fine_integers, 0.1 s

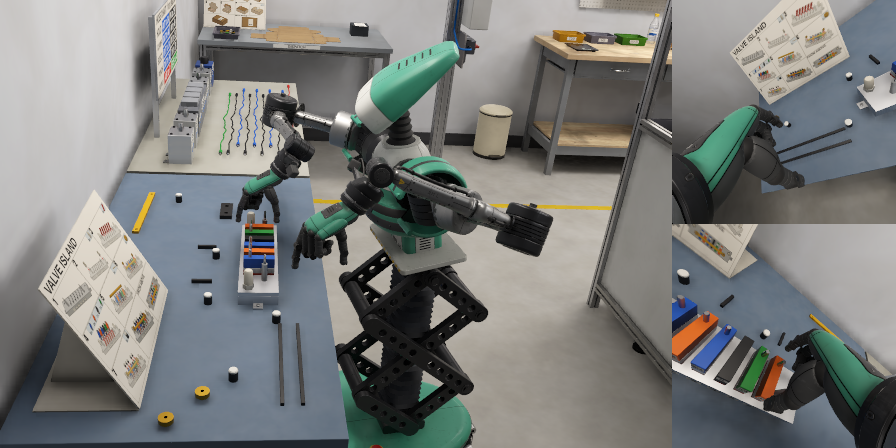R 427 -38 101, 0 1 -100, 98 -19 0, 59, tips 15 -3 124, 15 97 126, 7 44 74, -10 40 65, -22 39 59. L 379 424 222, 0 0 -100, -100 -1 0, 59, tips 15 3 125, 15 -97 125, 6 -44 74, -10 -40 66, -21 -39 59. Base. Camera 713 1592 897, -27 -86 -44, -96 26 7
42720,-3768,10115,-24133,-19985,-68,5856,1548,-314,12430,1506,9726,12570,652,4358,7383,-980,3997,6539,-2159,3852,5922,37944,42374,22207,-22277,22143,5,5905,1523,341,12450,1481,-9742,12545,626,-4386,7416,-1008,-4017,6609,-2107,-3933,5920,0,0,0

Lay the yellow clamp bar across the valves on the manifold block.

44840,-5809,12298,-24137,-19976,-65,5866,1541,-341,12457,1511,9722,12573,653,4402,7360,-982,4000,6585,-2134,3854,5922,37956,42374,22198,-22277,22143,8,5864,1537,320,12469,1489,-9752,12604,627,-4388,7426,-1012,-4028,6517,-2076,-3936,5936,6,15,-4
